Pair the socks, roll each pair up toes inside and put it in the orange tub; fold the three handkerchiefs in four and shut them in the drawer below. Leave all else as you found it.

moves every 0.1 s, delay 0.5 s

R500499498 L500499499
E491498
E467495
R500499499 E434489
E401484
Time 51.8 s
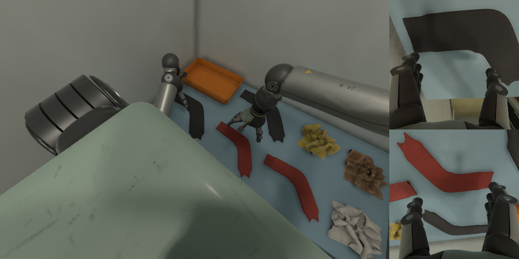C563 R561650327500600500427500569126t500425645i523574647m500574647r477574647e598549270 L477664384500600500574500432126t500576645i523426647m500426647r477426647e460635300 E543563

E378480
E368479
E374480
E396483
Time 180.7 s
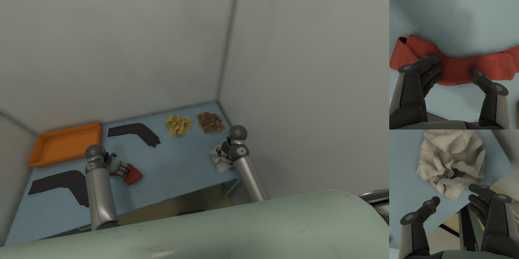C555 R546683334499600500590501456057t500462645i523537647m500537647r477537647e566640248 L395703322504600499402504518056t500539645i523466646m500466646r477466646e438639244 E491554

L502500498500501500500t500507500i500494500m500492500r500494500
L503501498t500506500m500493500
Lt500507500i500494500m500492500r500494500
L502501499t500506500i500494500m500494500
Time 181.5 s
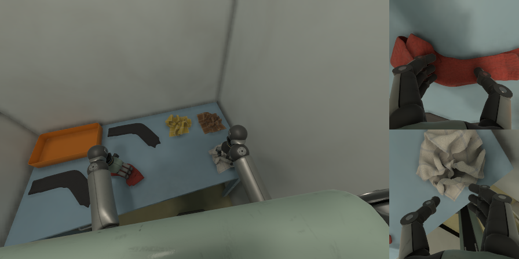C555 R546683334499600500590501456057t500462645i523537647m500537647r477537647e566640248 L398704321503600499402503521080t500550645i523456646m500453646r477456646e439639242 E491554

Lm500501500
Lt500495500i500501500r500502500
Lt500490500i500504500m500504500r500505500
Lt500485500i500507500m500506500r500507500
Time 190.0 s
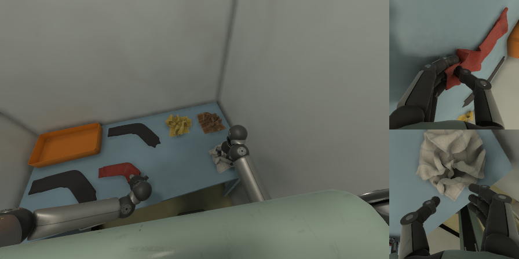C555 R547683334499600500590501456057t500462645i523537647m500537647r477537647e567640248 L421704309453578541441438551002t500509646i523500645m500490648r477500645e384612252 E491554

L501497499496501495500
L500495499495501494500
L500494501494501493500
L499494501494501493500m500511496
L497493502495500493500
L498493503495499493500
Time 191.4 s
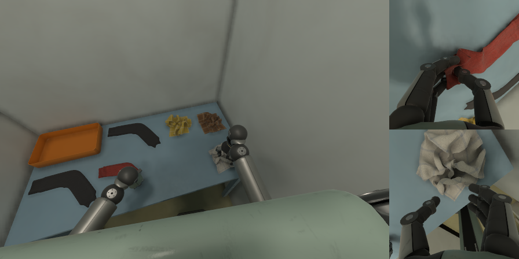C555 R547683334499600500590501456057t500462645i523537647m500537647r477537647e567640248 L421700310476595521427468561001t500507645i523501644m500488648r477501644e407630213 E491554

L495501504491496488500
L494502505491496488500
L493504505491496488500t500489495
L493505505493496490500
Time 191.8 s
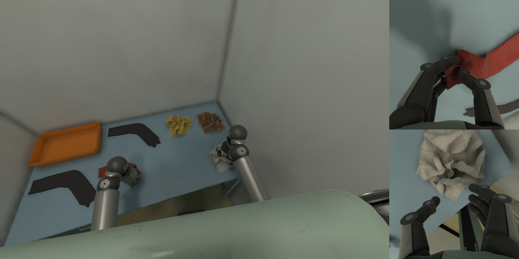C555 R546684334499600500590501456057t500462645i523537647m500537647r477537647e566640248 L418700311493600506421491560001t500507645i523501644m500488649r477501644e439639218 E491554

L493504505494497492500
L494503504495497493500
L495502503497498495500
L497501501
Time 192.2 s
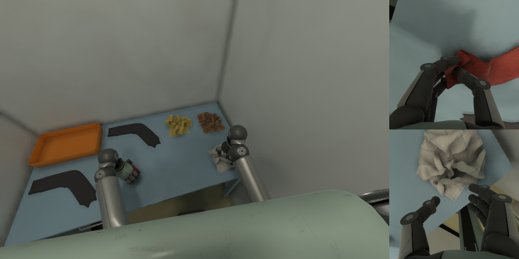C555 R546683334499600500590501456057t500462645i523537647m500537647r477537647e566640248 L417700312510599494418512556001t500506645i523501644m500487649r477501644e451640236 E491554

hold
L500500499500500500500
hold
hold
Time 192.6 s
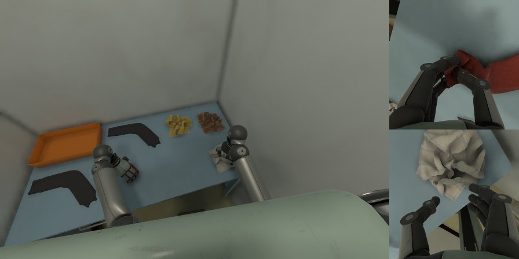C555 R546683334499600500590501456057t500462645i523537647m500537647r477537647e566640248 L414702315524596485419529550001t500506645i523501644m500487649r477501644e449638249 E491554

L501498498500500501500
L503496497501500502500
L505494496502501504500
L507492495503502505500
L509493493504502506500
L510495492504502506500
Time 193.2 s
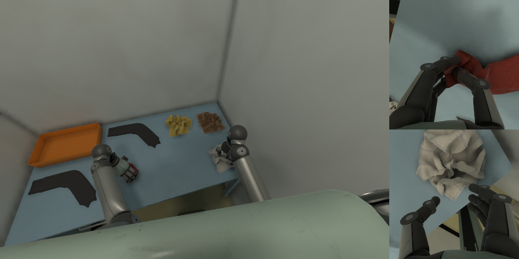C555 R546684334499600500590501456057t500462645i523537647m500537647r477537647e566640248 L414703315527595484419531550001t500506645i523501644m500486649r477501644e448637251 E491554

L510497491503502505500
L509498492503501504500
L509498492503501503500
L509499492503501503500
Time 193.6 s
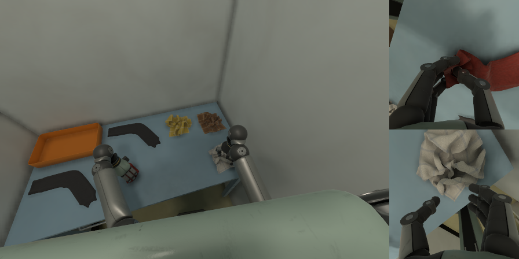C555 R546683334499600500590501456057t500462645i523537647m500537647r477537647e567640248 L415700314521597486418526552001t500506645i523501644m500486649r477501644e451638246 E491554

L507499493502501503500
L505499495501501502500
hold
L501500499
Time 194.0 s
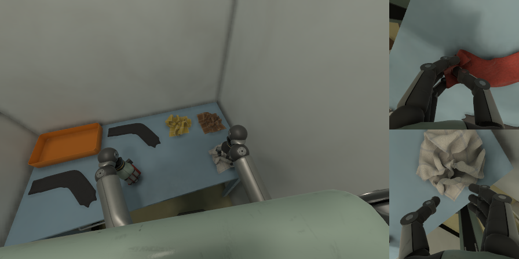C555 R546683334499600500590501456057t500462645i523537647m500537647r477537647e566640248 L419699311514599490418517555001t500506645i523501644m500486649r477501644e454639237 E491554

hold
hold
hold
L499497500500500499500
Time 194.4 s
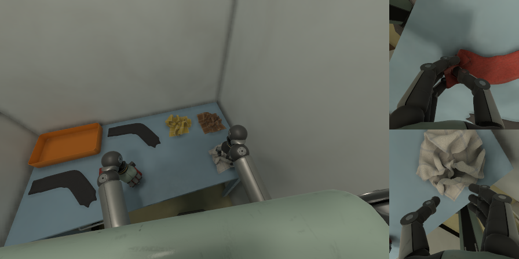C555 R546683334499600500590501456057t500462645i523537647m500537647r477537647e566640248 L423699308509599494418511557001t500506645i523501644m500487649r477501644e455639231 E491554

L497494502499500498500
L494493504498501497500
L492494506497500496500
L491497508497499496500
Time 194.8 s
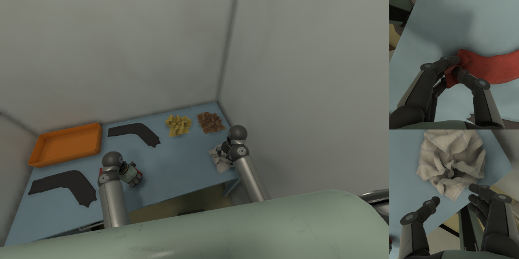C555 R546684334499600500590501456057t500462645i523537647m500537647r477537647e566640248 L423699308509599493418511557001t500506645i523501644m500487649r477501644e455639231 E491554

L490499508497498495500
L489500507497498495500
L490500508497498495500
L490503508497497495500
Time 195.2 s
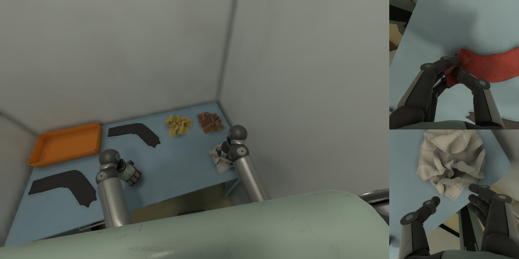C555 R546684334499600500590501456057t500462645i523537647m500537647r477537647e566640248 L421697310512599491419515557001t500506645i523501644m500487649r477501644e455639235 E491554

L490506507497497496500
L492507504498498498500
L496507502499499499500
L498507500
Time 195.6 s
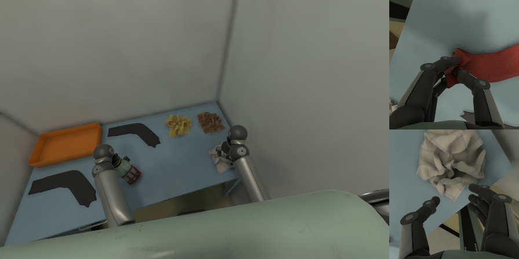C555 R546683334499600500590501456057t500462645i523537647m500537647r477537647e566640248 L417697313520597487419524554001t500506645i523501644m500486649r477501644e454638244 E491554

L499505500
hold
hold
L500500499
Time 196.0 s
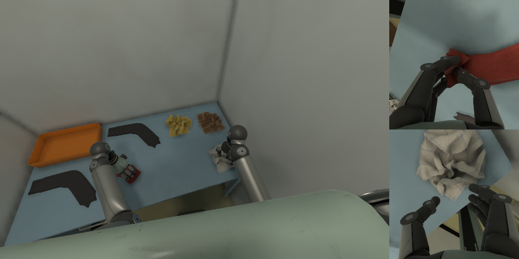C555 R547684334499600500590501456057t500462645i523537647m500537647r477537647e567640247 L413699316526595484419530550001t500506645i523501644m500486649r477501644e449637251 E491554

hold
hold
hold
L502500498502499502500t500491496i500499500m500512495r500500501
L503501498504499505500t500496498i500497501m500511496r500497501
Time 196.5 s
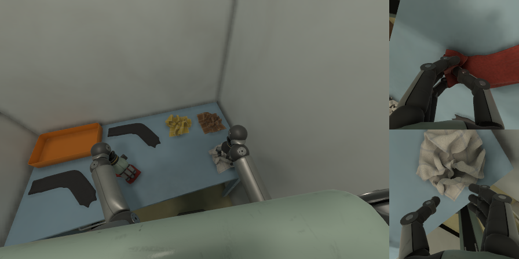C555 R546683334499600500590501456057t500462645i523537647m500537647r477537647e566640248 L413701316526595484419531549001t500506645i523501644m500486649r477501644e448637252 E491554

L502501498504500507500t500504500i500491502m500505497r500491502
L499500500505500507500t500503500i500493502m500507497r500493501
L496499501505500507500t500506500i500490502m500504497r500490501
L496499501505500508500t500503500m500506497r500494501
L497499502505500508500t500506500i500491501m500502498r500494501
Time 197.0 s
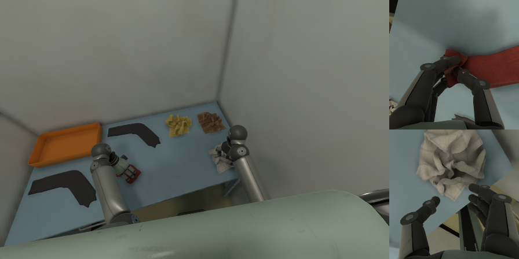C555 R547684334499600500590501456057t500462645i523537647m500537647r477537647e567640247 L413702316524596486418528549001t500506645i523501644m500486649r477500645e448637251 E491554

L497499501505500508500i500496500m500502498r500498500
L497499501504500507500t500508500i500496500m500497499r500496500
L497499501504500506500t500503500i500499500m500498499r500498500
L497498501504500505500t500504500i500496500m500494500r500495500
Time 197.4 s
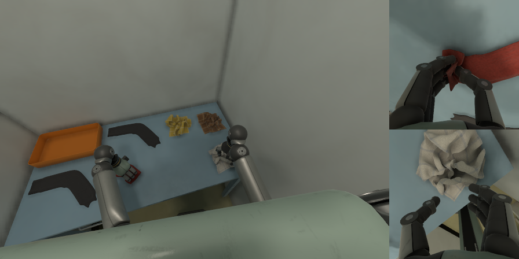C555 R546683334499600500590501456057t500462645i523537647m500537647r477537647e566640248 L412702317515599492415517551003t500509645i523494646m500488648r477493646e448639244 E491554

L497498501504500506500t500501500i500497500
L499498500503500505500t500504500i500494500m500492500r500494500
L499498500503500504500t500507500i500492500m500490500r500492500
Lt500510500i500490500m500489500r500490500
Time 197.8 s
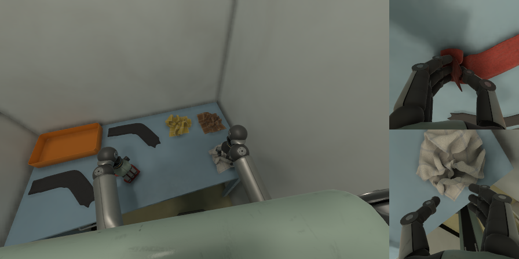C555 R546683334499600500590501456057t500462645i523537647m500537647r477537647e566640248 L410702318502600499414502551010t500516645i523487646m500488646r477488646e444640236 E491554

Lt500512500i500489500m500490501r500488500
Lt500510500i500491500m500492501r500490500
Li500494500
hold
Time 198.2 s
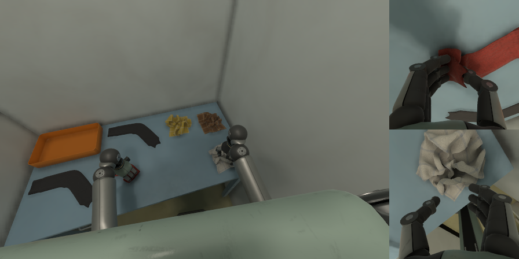C555 R546683334499600500590501456057t500462645i523537647m500537647r477537647e566640248 L410701319494600504414493551020t500519645i523483646m500482646r477483646e440640231 E491554

Lm500499500
Li500499500
L500499499
hold
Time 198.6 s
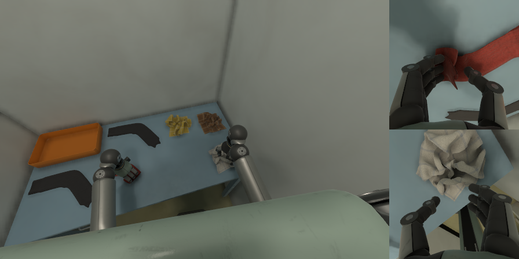C555 R546683334499600500590501456057t500462645i523537647m500537647r477537647e566640248 L409701319493600505415491551040t500529645i523472647m500471646r477472646e439640229 E491554

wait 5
L497497501500500501500t500501500i500499500m500499500r500499500
L495494503t500502500i500498500m500498500r500498500
L496489502501500503500
L498485500502500505500
L502485498503500506500i500499500
L506486496504500506500
L510490493504500506500
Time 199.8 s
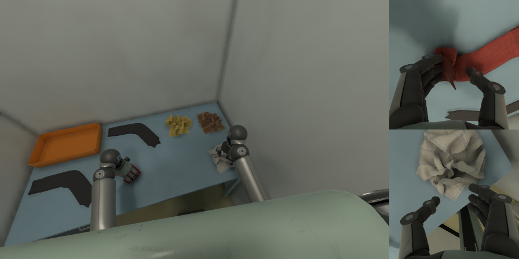C555 R546683334499600500590501456057t500462645i523537647m500537647r477537647e566640248 L409700319492600505415491551046t500533645i523469647m500469647r477469646e438640230 E491554

L512494492504500506500
L511497493503500505500
L509498494502500503500
L505499497
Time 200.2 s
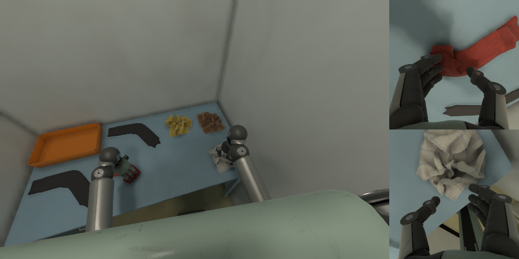C555 R547683334499600500590501456057t500462645i523537647m500537647r477537647e567640248 L408695319486599508415484551049t500534645i523468647m500467646r477468646e434640227 E491554

hold
hold
L503502498501501500500t500499500
L505504497501502501500t500495499i500502500m500502500r500502500
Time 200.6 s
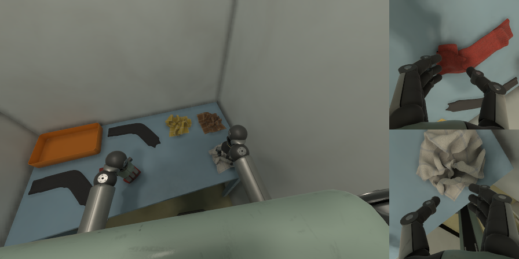C555 R546683334499600500590501456057t500462645i523537647m500537647r477537647e566640248 L412692317477596513417474550049t500534645i523467647m500467646r477468646e424637219 E491554

L506506497501502502500t500499500i500501500m500501500r500501500
L506508497501502502500t500498500
L506510498502502501500t500495499i500503500m500503500r500503500
L504512498502502502500t500499500i500501500m500501500r500500501
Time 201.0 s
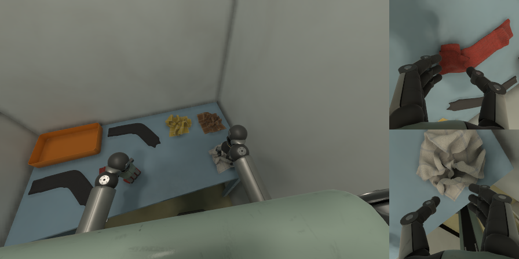C555 R546683334499600500590501456057t500462645i523537647m500537647r477537647e566640248 L413692316476596514417473549049t500534645i523467647m500467646r477468646e423637218 E491554

L502512498t500496500i500503500m500502500r500502500
L501510499501500501500t500502500i500501500m500501500r500500501
L501508499501500501500m500501500r500501500
L500505499501500501500i500499500m500499500
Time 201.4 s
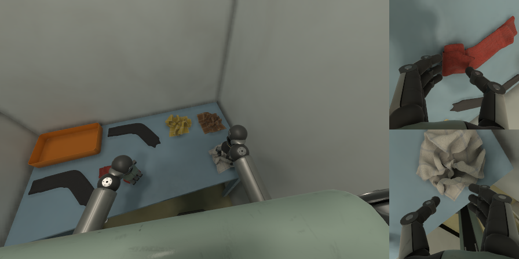C555 R547683334499600500590501456057t500462645i523537647m500537647r477537647e566640248 L416695315474595516420470551046t500532645i523468647m500468646r477469646e417635217 E491554

Lm500499500
hold
hold
hold
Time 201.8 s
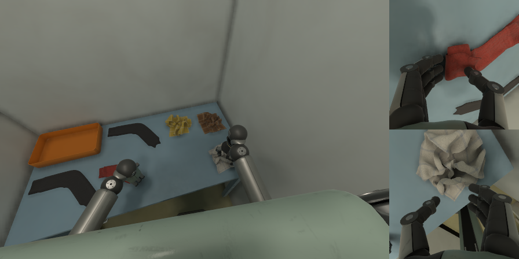C555 R547683334499600500590501456057t500462645i523537647m500537647r477537647e567640248 L417700315473594518421467552042t500529644i523470647m500470647r477470647e411633218 E491554

hold
hold
L500500499
hold
L501500499
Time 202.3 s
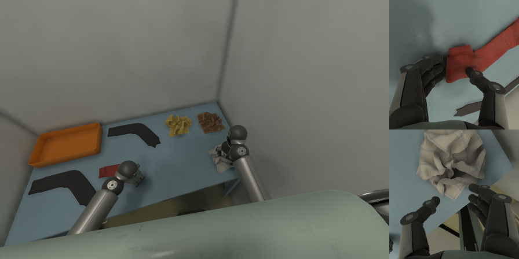C555 R547683334499600500590501456057t500462645i523537647m500537647r477537647e567640248 L417702315472594519421466552045t500532644i523470647m500469647r477470647e409632218 E491554

L501500499t500499501i500502500m500502500r500502500
L500501499i500501500m500501500r500501500
L500502499t500496500i500502500m500502500r500503500
L500502499500499501500t500492498i500504499m500504499r500505499
L500501499501499501500t500492498i500504499
L499500500501500502500t500491498i500506499m500505499r500505499
L500500499502500503500t500495499i500504500m500504500
L501500499502500503500t500493499i500505500m500505500r500505500
L502500499503500503500t500494499i500504500m500505500r500505500
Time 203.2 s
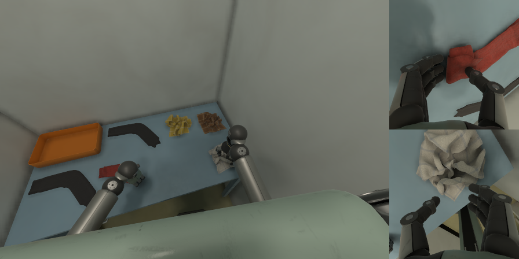C555 R546683334499600500590501456057t500462645i523537647m500537647r477537647e566640248 L417703315472594519421466552042t500531645i523471646m500471646r477472647e409632218 E491554

L502500499503500504500t500494499i500504500m500504500
L502500499503500506500t500494499i500505500m500505500r500504500
L502501499504500507500t500495499r500504499
L502501499505501507500t500495499i500504499m500504499r500504499
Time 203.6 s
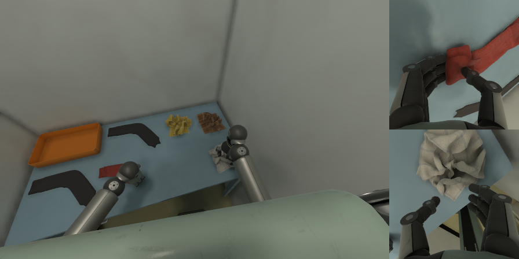C555 R547683334499600500590501456057t500462645i523537647m500537647r477537647e567640248 L417703315469593520422463550029t500522643i523476645m500476645r477477646e404630220 E491554

L503502499506501509500t500496499i500504499m500504499r500504499
L503502498507500510500r500504500
L501501498504500507500t500497500i500502500m500502500
Li500502500m500502500
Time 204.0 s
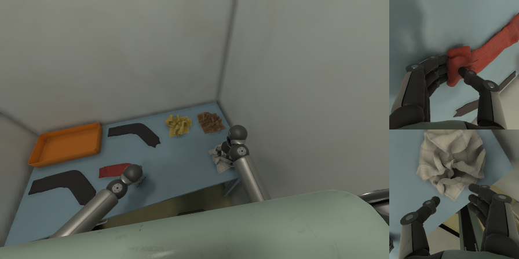C555 R547683334499600500590501456057t500462645i523537647m500537647r477537647e567640248 L417703315463590524425456549018t500517642i523481646m500481645r477482646e396625226 E491554

L502501497500500500500t500497500r500502500
Lt500497499i500502500m500502500
Lt500497499i500502500r500502499
Lt500497499m500502500
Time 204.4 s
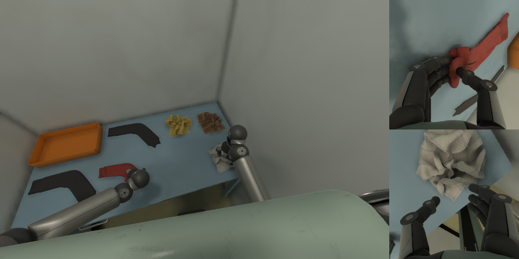C555 R547683334499600500590501456057t500462645i523537647m500537647r477537647e567640248 L417704315451581532432441544009t500512642i523486645m500486644r477486645e386616243 E491554

L501500499i500502500r500502500
Lt500497499
Lt500496499m500502500r500502500
hold
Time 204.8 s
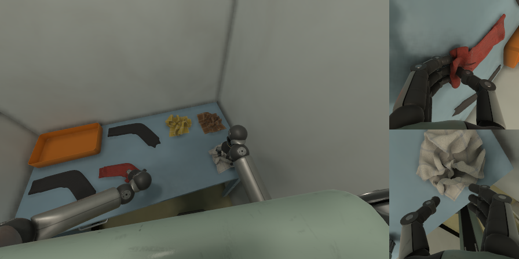C555 R547683334499600500590501456057t500462645i523537647m500537647r477537647e567640248 L417704315449580533433439543005t500511642i523488645m500488644r477489645e385615246 E491554

Li500501500
Lt500496499i500502500m500503500r500502500
hold
L501499499500500500500t500495499
L502497499498500497500i500502500m500504499r500502500
L501494500496500494500t500494498
L499492499495500493500i500502500r500502500
L499491500495500492500i500502499m500506498r500503499
L499490501495499490500
L497490502494497490500t500494497i500502499
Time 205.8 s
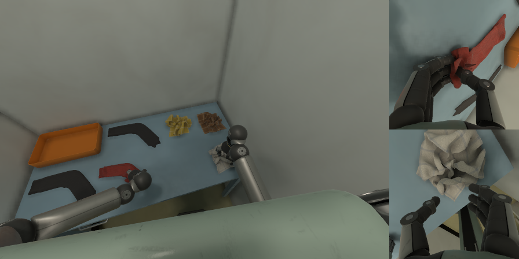C555 R547683334499600500590501456057t500462645i523537647m500537647r477537647e567640248 L417704314450580533433440543004t500510643i523491645m500488646r477492645e385615246 E491554

L494490502494495490500t500494498
L492490502493494489500
L491492502493493487500
L491494503493492487500
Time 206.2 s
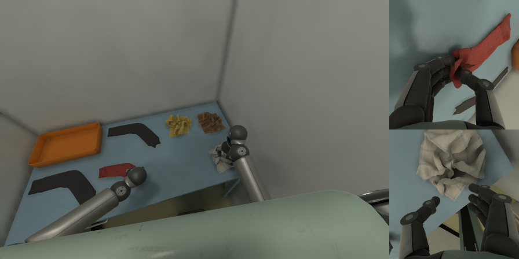C555 R547683334499600500590501456057t500462645i523537647m500537647r477537647e567640248 L418702314457586527428449547004t500509643i523492645m500488646r477493645e391622230 E491554

L491495504493491487500i500502500
L490496505494491487500
L489498505494491486500m500507498
L488499506495491486500t500494498
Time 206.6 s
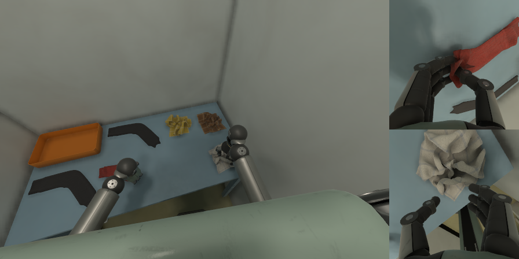C555 R547683334499600500590501456057t500462645i523537647m500537647r477537647e567640248 L417698315474595515417469547003t500509643i523492645m500488646r477494645e415635218 E491554

L488501506496490487500
L488503506496490487500i500502499
L488504506496491488500m500508497r500502499
L490505505497493490500i500503499
